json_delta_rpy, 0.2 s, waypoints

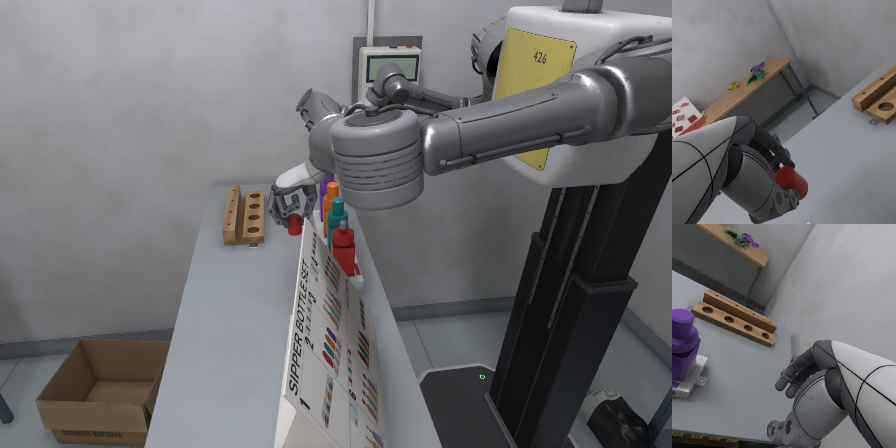R 335 -562 209, 0 0 -100, 94 -35 0, 37, tips 14 24 134, 26 77 135, 6 78 135, -11 44 71. L 557 -73 224, 1 -2 -100, -99 10 -1, 21, tips 15 -31 134, 26 -70 135, 6 -68 135, -11 -47 60. Base. Camera 594 745 696, -13 -85 -51, -99 15 1

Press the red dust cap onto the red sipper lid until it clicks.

{"right": {"position": {"x": -0.8, "y": 0.1, "z": -0.1}, "rotation": {"roll": -0.1, "pitch": 0.0, "yaw": 0.4}, "grip": 0.37, "thumb": {"thumb_x": 0.2, "thumb_y": 0.0, "thumb_z": 0.0}, "index": {"index_x": 0.0, "index_y": -0.2, "index_z": -0.1}, "middle": {"middle_x": 1.0, "middle_y": 0.1, "middle_z": -0.1}, "ring": {"ring_x": 0.0, "ring_y": -0.1, "ring_z": -0.3}}, "left": {"position": {"x": -98.3, "y": -39.5, "z": 9.1}, "rotation": {"roll": -0.7, "pitch": -0.2, "yaw": -20.9}, "grip": 0.06, "thumb": {"thumb_x": 1.9, "thumb_y": -28.5, "thumb_z": -11.2}, "index": {"index_x": -2.7, "index_y": 14.6, "index_z": -4.8}, "middle": {"middle_x": -0.4, "middle_y": 13.1, "middle_z": -6.0}, "ring": {"ring_x": 0.0, "ring_y": -0.1, "ring_z": 0.0}}, "base": {"forward": 0.0, "left": -0.1, "turn_left": 0.0}}
